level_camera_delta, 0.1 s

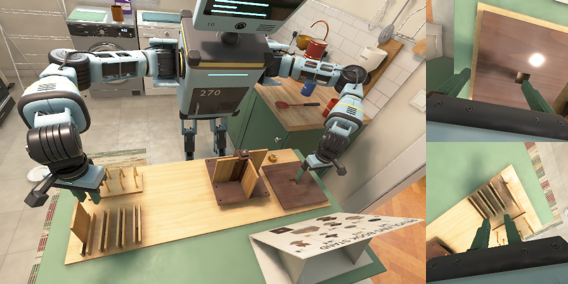R -262 521 277, 0 100 0, -100 0 9, 28. L 518 678 534, 0 100 0, -97 0 -25, 104. Base. Camera 749, 9 70 71, 99 -13 0

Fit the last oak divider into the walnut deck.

R466512482499481501500 L500500500
